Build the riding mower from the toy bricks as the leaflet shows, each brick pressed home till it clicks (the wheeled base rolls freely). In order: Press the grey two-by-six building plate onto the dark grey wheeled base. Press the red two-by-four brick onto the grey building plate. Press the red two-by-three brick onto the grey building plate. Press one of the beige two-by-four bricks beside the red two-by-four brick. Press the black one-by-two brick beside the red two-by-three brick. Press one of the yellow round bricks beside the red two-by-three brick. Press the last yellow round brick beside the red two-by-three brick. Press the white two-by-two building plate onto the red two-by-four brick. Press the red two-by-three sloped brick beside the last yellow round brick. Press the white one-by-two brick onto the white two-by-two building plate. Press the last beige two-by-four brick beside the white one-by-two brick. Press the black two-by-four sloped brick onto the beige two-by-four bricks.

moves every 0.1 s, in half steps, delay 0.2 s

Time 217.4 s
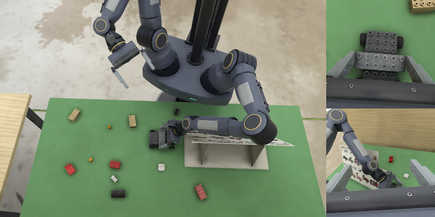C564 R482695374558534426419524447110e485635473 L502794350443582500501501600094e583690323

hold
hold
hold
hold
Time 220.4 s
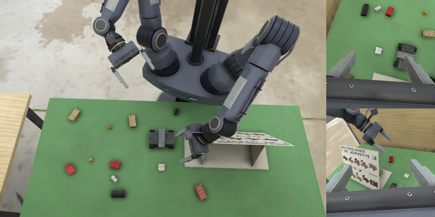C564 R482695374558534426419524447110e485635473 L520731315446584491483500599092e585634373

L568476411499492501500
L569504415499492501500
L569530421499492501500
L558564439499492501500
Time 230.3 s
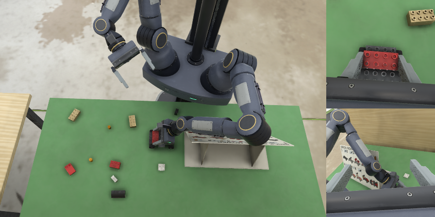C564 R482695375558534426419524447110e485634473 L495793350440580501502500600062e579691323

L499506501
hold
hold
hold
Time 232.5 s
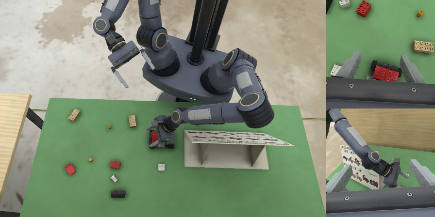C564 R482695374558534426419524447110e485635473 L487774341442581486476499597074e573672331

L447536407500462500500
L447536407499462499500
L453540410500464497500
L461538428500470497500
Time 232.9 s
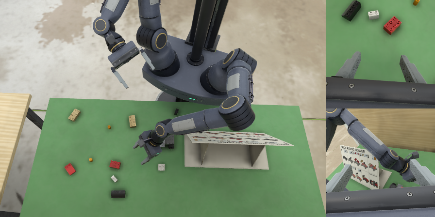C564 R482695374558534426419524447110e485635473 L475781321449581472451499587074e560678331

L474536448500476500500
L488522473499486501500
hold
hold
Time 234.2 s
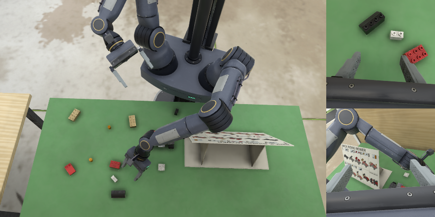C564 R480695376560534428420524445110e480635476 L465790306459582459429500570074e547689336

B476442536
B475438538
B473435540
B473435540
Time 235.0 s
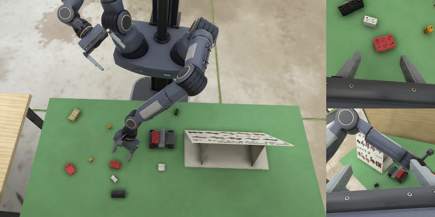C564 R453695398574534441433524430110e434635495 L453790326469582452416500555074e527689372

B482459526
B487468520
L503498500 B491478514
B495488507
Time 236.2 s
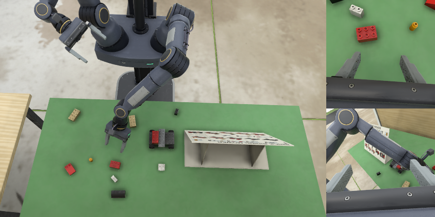C564 R437695407580534450442524422110e406635501 L446790335475582449410500544074e514689390

L503498435500474500500
L504496439499476501500
L502496452499480501500
L501496472
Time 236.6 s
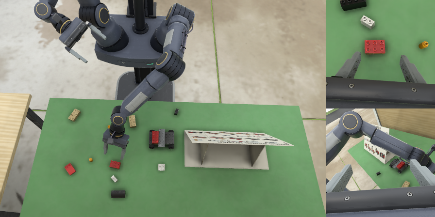C564 R437695407580534450442524423110e406635501 L446790324483582446405500530074e510695389

L500498492499496499500
L503496500
hold
hold
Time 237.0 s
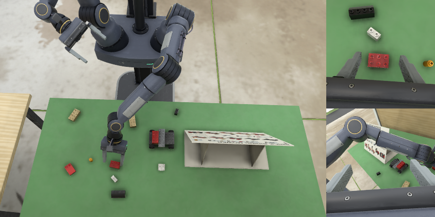C564 R437695407580534450442524423110e406635501 L446790317488582444402500521071e507699389

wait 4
L503498503
hold
hold
hold
L503516497
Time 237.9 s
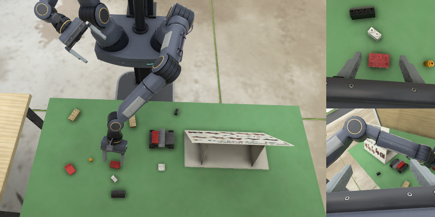C564 R437695407580534450442524422110e406635501 L447790317488582444402500521071e507699389

L502532493
L503538494
L503530497
R503498503 L503522500
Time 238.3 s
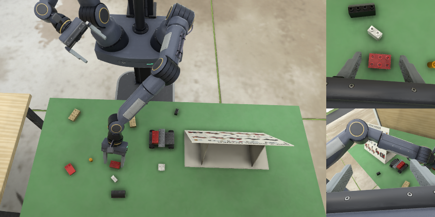C564 R437695407580534450442524423110e406635501 L447794316488582444402500521071e506702389

L501518501
hold
L501502501
hold
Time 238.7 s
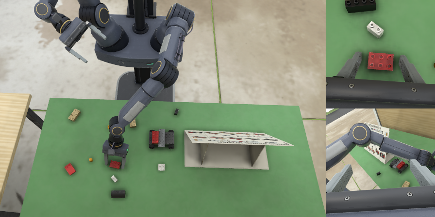C564 R437695407580534450442524423110e406635501 L447799316488582444402500521071e505706388

L500498503501500501460
L500498503501500501460
L501498501500500500460
hold
hold
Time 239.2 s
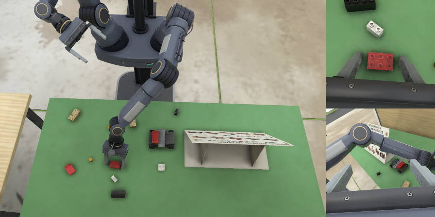C564 R437695407580534450442524422110e406635501 L447799316488582444402500521071e505707388

L501498501499500501460
L501498501499500501460
L501498501500500500490
L501498501500500500490
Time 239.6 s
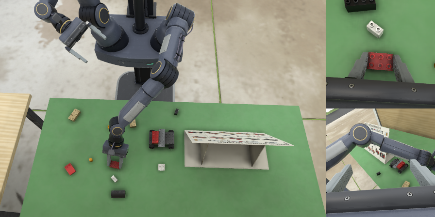C564 R437695407580534450442524422110e406635501 L447799316488582444402500521046e505707388

L501498501500500500490
hold
hold
hold
hold
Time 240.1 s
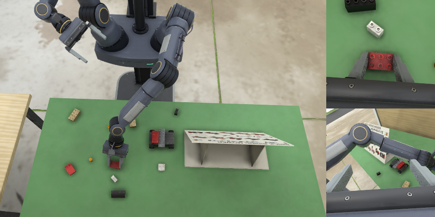C564 R437695407580534450442524422110e406635501 L447799316488582444402500521046e505707388

R512526495504494504497 L508470506
R522554485507486507494 L522444512500498500500
R528578477508480512500 L547432522500496500500
R531592472509476516490 L573440536500494500500
R534602472509474519500 L592448544500492500500
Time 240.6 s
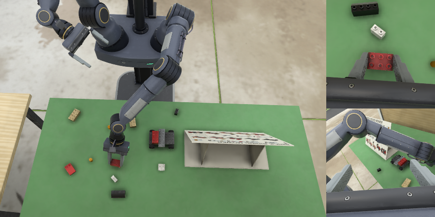C564 R440702405582538457446525420107e403633495 L449792317488582444402500520046e507701388

R534602472509474519496 L598460548500490500500
R532600473508474520500 L601468551501490501500
R531598472505474523496 L603478550503492500500
R531598472502474523500 L605486550501492499500
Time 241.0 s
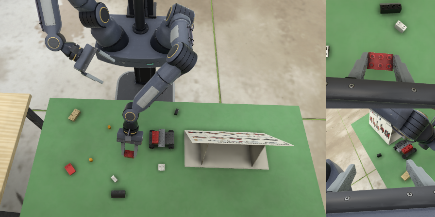C564 R446721399583549473457525413096e393634467 L465783325491581443401500515046e520684391

R530600470499474523496 L604492551501492499500
R527600470498474521500 L604498551500490500500
R528602469496472522500 L605504553500490500500
R528600469495472524500 L603514550500492500500
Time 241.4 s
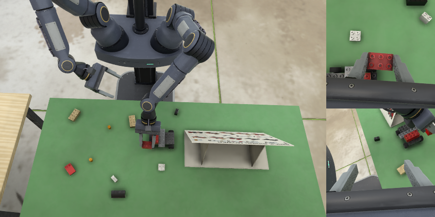C564 R452742393578562490471521407088e391641441 L486780335494582443400500510046e535673396

R528598469491472522500 L594520547500492500500
R528596469489472521500 L575528537
R525596469488472519500 L550532525500496500500
R524596467488472519500 L523524514
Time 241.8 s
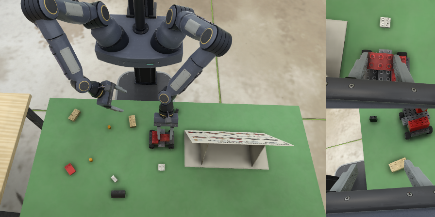C564 R458766385566575504491513401088e397653419 L509783346498582443400499503046e550671401

R523590468486474518500
R521578473487476515500
R516560479488480511500
R509534489491488505500
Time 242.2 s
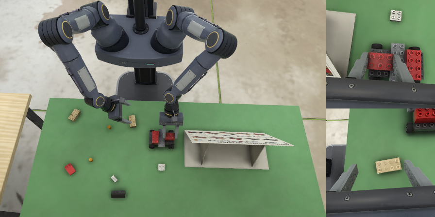C564 R464785378555583509510504401088e409666404 L514787348498582443400499502046e556675401

hold
hold
hold
hold
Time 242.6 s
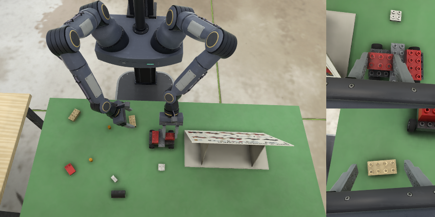C564 R465792375551586509518500402088e414672399 L514787348498582443400499502046e556675401

hold
L499500501
R500496503
hold
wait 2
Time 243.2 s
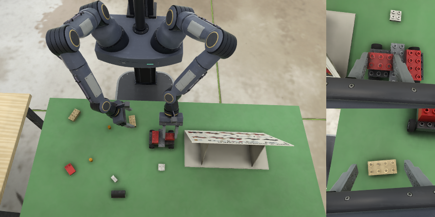C564 R465791376551585509517500402088e413672399 L514787348498582443400499502046e555675401

L501502501
L503506503
L501510504500498497500
L500514503
L497510503500500500500
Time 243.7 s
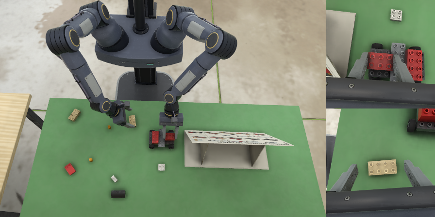C564 R465791376551585509517500401088e413672399 L514788348499582443400499502046e556675401

L499504501
L499502501
hold
L500502503
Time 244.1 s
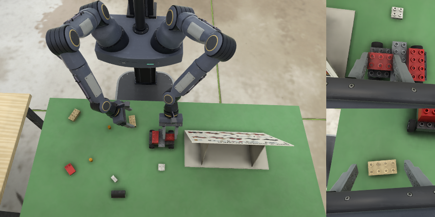C564 R465791376551585509517500402088e413672399 L514790348499582443400500501046e555678400

L500502503
L500502503
hold
hold
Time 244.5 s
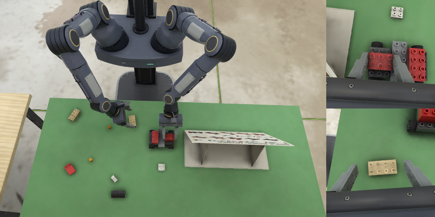C564 R465791376551585509517500402088e413672399 L514790348499582443400500501046e556678400

L501510504
L501518504503500500500
L501522507506500500500
L501526507
L501522507
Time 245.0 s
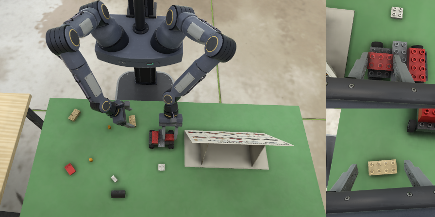C564 R465791376551585509517500402088e413672399 L514791348499582442400500502046e556679399

hold
L503514506
L503508506503500500500
L501508504
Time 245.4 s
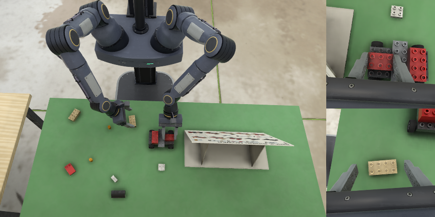C564 R465791376551585509517500401088e414672399 L513791348499582443400500502046e556679399

hold
hold
hold
hold
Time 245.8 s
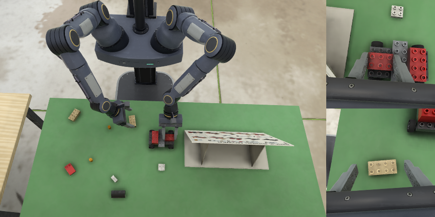C564 R465791376551585509517500401088e414672399 L514791348499582443400500502046e556679399

L501502504500500500500
L503500503500500500512
hold
L500498503
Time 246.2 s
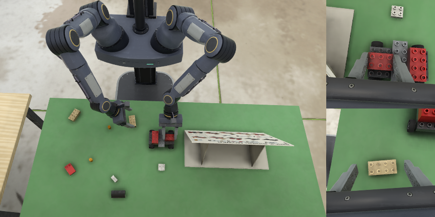C564 R465791375551585509517500401088e414672399 L514791348499582443400500502046e556679399

hold
hold
hold
hold
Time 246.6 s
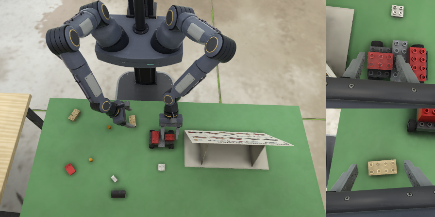C564 R465791376551585509517500402088e413672399 L514791348499582443400500502058e556679399

hold
R504516502 L500476503
R508532500 L500452506
R508538500500500503500 L502436520
R504532502 L504440540497500500500
R501524501 L507474558
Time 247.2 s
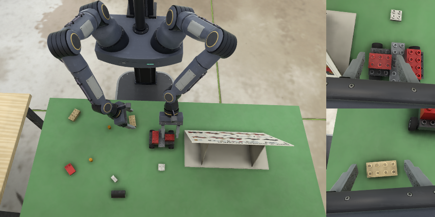C564 R467796375551586509517500402088e414675398 L514785349499582443400500502058e555674401

R499518501499500499460 L508510568
R500510500499500499460 L507530561
R500504503500500500460 L505530550
R500498503 L503518527
